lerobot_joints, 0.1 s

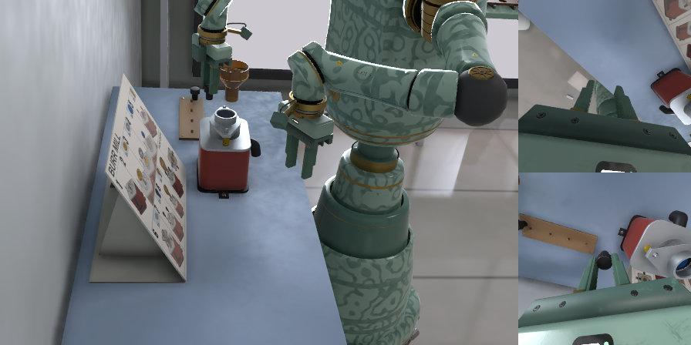R joints 104 30 -118 109 -112 77 -140, 426 -125 949, 0 0 -100, -27 96 0, 25. L joints 83 71 -86 124 114 -103 -77, 376 318 984, 0 0 -100, 31 -95 0, 37. Torso joints 368. Base. Camera 878 1327 1677, -32 -78 -54, -94 33 8
{"right_j1.pos": 104.3, "right_j2.pos": 29.6, "right_j3.pos": -117.9, "right_j4.pos": 108.6, "right_j5.pos": -112.2, "right_j6.pos": 77.2, "right_j7.pos": -139.9, "right_grip.pos": 23, "left_j1.pos": 82.7, "left_j2.pos": 71.5, "left_j3.pos": -86.5, "left_j4.pos": 123.9, "left_j5.pos": 114.0, "left_j6.pos": -102.9, "left_j7.pos": -77.3, "left_grip.pos": 34, "t1.pos": 368.0, "forward.pos": 0.0, "left.pos": 0.0, "turn_left.pos": 0.0}

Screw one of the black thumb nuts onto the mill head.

{"right_j1.pos": 106.7, "right_j2.pos": 23.1, "right_j3.pos": -113.9, "right_j4.pos": 107.4, "right_j5.pos": -109.0, "right_j6.pos": 80.9, "right_j7.pos": -137.2, "right_grip.pos": 17, "left_j1.pos": 82.7, "left_j2.pos": 71.5, "left_j3.pos": -86.5, "left_j4.pos": 123.9, "left_j5.pos": 114.0, "left_j6.pos": -102.8, "left_j7.pos": -77.4, "left_grip.pos": 34, "t1.pos": 368.0, "forward.pos": 0.0, "left.pos": 0.0, "turn_left.pos": 0.0}
